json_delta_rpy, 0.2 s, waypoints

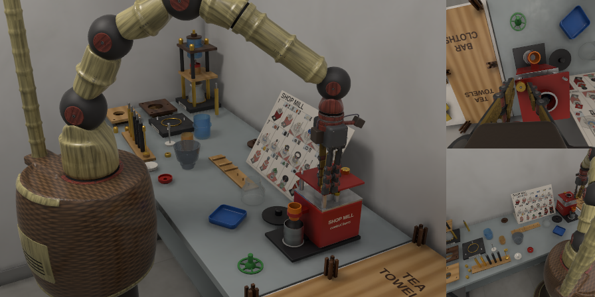R 387 -571 216, 0 0 -100, 46 89 0, 30. Camera -686 -1222 907, 65 62 -43, 69 -73 -2

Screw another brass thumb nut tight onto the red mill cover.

{"arm": {"position": {"x": -0.2, "y": 0.7, "z": 0.0}, "rotation": {"roll": 0.1, "pitch": 0.0, "yaw": 28.0}}}
